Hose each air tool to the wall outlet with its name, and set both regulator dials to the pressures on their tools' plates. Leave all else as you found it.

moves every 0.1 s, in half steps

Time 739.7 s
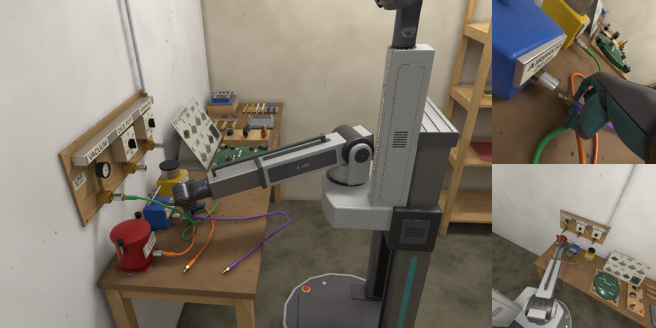C529 R433727551500600500514500599000t517536604i520559604m507533570r492529564l483531557e457672529

Rt502509495
hold
hold
Rt501509495i502492495
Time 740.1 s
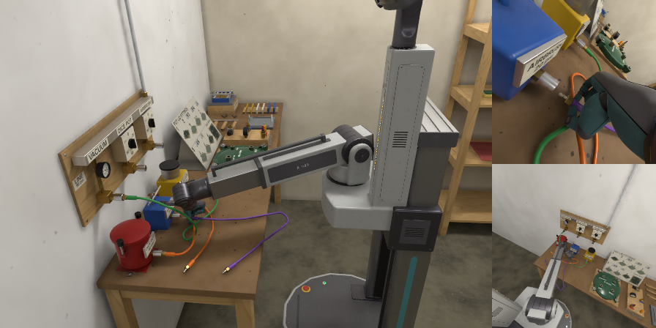C529 R433727551500600500514500599000t517536604i519559604m507533570r492529564l483531557e457672529

R497498503500504500500
R494496504500506500500
R492496504500508500500i501491495
R492496504499508502500t502510495
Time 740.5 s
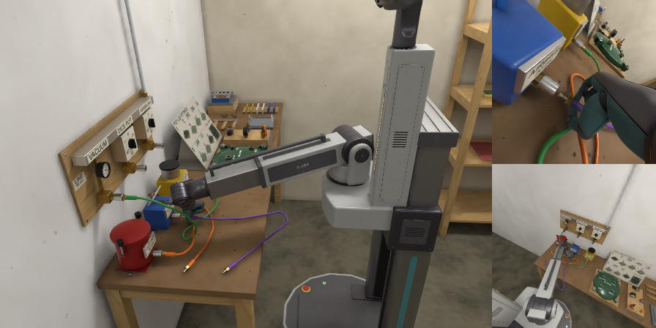C529 R432726552500600500518500598000t517536604i519559604m507533570r492529564l483531557e455672529

R492498504
hold
hold
R499498502
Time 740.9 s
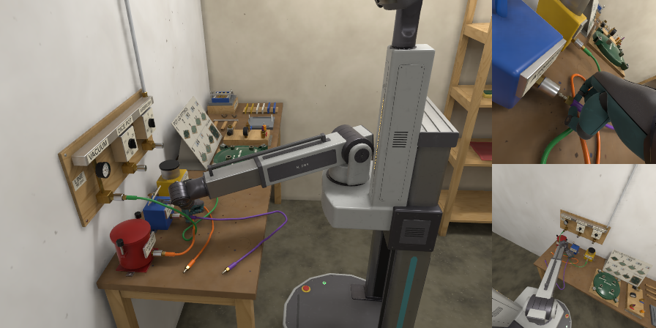C529 R432726552499600500519500598000t517536604i519559604m507533570r492529564l483531557e454672529

hold
hold
hold
hold
R497500503
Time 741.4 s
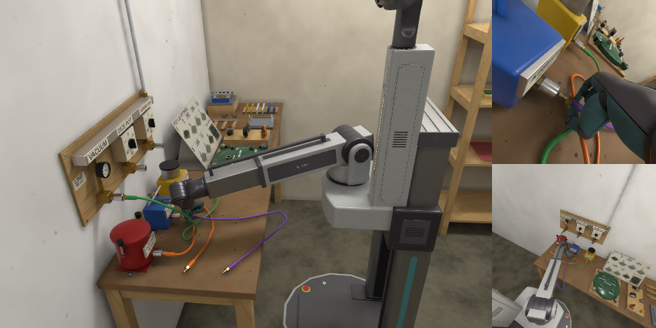C529 R432726552499600500519500598000t517536604i519559604m507533570r492529564l483531557e455672529

R495500503
R493500502
R493500502
R494500504
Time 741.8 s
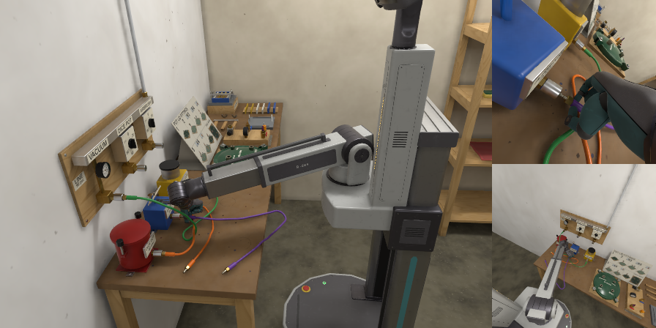C529 R431726552499600500519500598000t517536604i519559604m507533570r492529564l483531557e453672529

hold
R497500501
hold
hold
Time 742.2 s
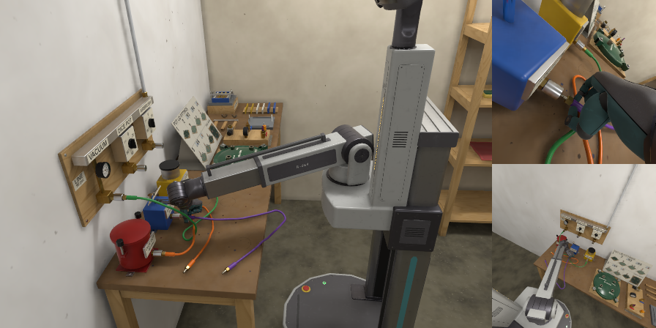C529 R430726552499600500519500598000t517536604i519559604m507533570r492529564l483531557e453672529

hold
R497500503
R492500504t502513493i502489494m500500501
R491500503t503521486i504482487m500500502r500501499l501500502
R489500501t505526480i506477481
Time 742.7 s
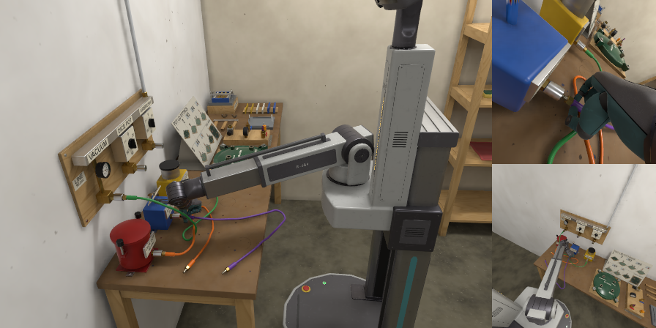C529 R429726552499600500519500598000t517536604i519559604m507533570r492529564l483531557e452672530

R487502500i506477480m500499500r500500499l501500501
R485502499m500500499
R485502499r499500498
R485500499
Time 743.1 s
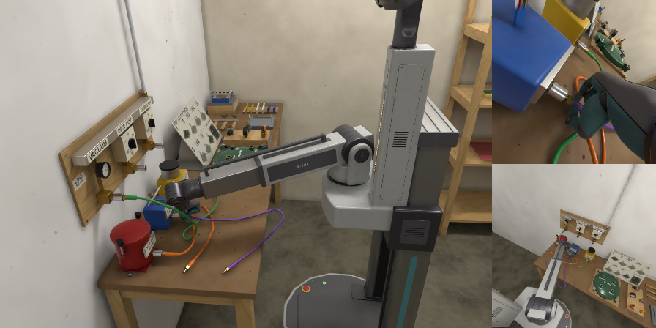C529 R428726552499600500520500598000t517537603i519559604m507532571r492529565l483531557e450672529

R484500499500500500500
R480502497
R478502497
R477502499
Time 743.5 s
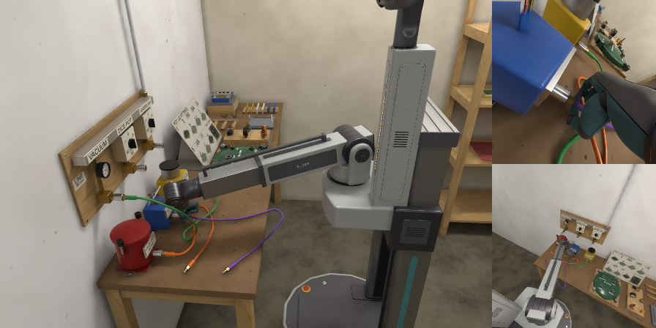C529 R426726552499600500520500598000t516538603i519560604m507533570r492529565l483531557e448672529

R477502499
R478500497
R475500498
R473500497
